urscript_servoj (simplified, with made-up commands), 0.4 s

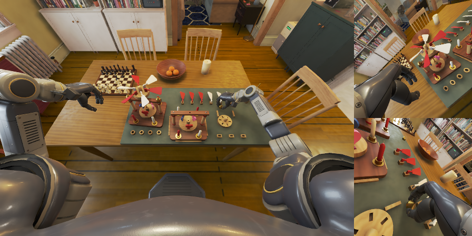R joints 47 53 -68 49 78 -55 -53, 605 -307 58, 0 1 -100, 77 63 0, 19, tips 15 29 125, 24 63 126, 7 64 125, -10 42 56, -22 41 51. L joints 76 53 -48 117 61 -102 3, 413 340 317, 0 0 -100, -99 17 0, 23, tips 15 -27 125, 24 -66 125, 6 -66 125, -10 -40 66, -21 -39 59. Torso joints 615. Base. Head 0 58. Camera 103 0 711, 53 0 -85, 0 -100 0
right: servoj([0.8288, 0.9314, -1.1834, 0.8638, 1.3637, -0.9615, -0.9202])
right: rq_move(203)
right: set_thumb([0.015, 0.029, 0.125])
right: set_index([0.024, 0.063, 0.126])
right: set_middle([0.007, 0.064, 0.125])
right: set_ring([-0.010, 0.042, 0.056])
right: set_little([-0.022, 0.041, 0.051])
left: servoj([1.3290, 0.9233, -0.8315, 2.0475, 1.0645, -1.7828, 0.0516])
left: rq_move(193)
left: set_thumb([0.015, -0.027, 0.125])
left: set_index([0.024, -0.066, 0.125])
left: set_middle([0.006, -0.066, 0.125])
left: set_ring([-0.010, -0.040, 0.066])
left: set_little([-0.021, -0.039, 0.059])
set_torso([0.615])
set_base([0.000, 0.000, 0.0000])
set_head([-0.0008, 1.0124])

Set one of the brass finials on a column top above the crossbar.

right: servoj([0.9725, 0.9191, -1.2869, 1.2318, 1.1544, -0.9961, -0.4764])
right: rq_move(243)
right: set_thumb([0.017, 0.041, 0.121])
right: set_index([0.022, 0.054, 0.124])
right: set_middle([0.006, 0.060, 0.123])
right: set_ring([-0.011, 0.042, 0.056])
right: set_little([-0.021, 0.041, 0.051])
left: servoj([1.3301, 0.9215, -0.8325, 2.0480, 1.0635, -1.7821, 0.0503])
left: set_thumb([0.015, -0.027, 0.124])
left: set_middle([0.006, -0.065, 0.125])
left: set_little([-0.021, -0.039, 0.060])
set_base([0.000, 0.000, -0.0001])
